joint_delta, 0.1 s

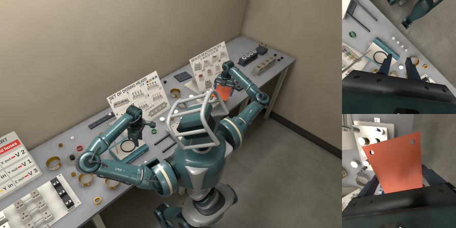R joints 114 82 -100 83 92 -104 67, 400 -547 1008, 1 1 -100, -92 -40 -1, 109. L joints 139 51 -105 125 -52 92 108, 303 179 1091, 0 -1 -100, -60 80 -1, 37. Torso joints 343. Base. Camera -445 514 2094, 57 -42 -71, -59 -81 0

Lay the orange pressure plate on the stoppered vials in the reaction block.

R493490510438484496583491 L500501500500500500500500 B500500500
